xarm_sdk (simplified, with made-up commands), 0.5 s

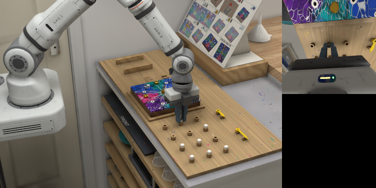R 562 -185 42, -1 0 -100, 99 16 -1, 12. Base. Camera 115 -1494 952, 20 84 -51, 97 -24 -2
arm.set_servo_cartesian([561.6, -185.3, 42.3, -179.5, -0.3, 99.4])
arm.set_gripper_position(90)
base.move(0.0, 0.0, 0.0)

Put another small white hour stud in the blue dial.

arm.set_servo_cartesian([564.5, -155.7, 102.1, -179.5, -0.3, 99.3])
arm.set_gripper_position(0)
base.move(0.1, 0.0, 0.0)
